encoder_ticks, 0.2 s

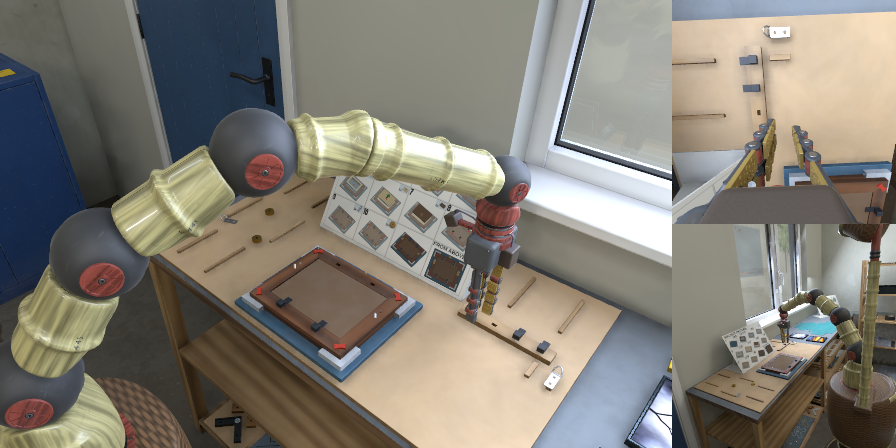R joints 28 37 17 60 0 67 63, 679 -343 878, -1 1 -100, -100 3 1, 26. Torso joints 80. Camera -37 -628 1597, 61 54 -58, 66 -75 -2
2367,2465,2241,2733,2050,2807,2769,26,80

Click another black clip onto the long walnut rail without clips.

2388,2571,2188,2614,2047,2867,2749,26,80
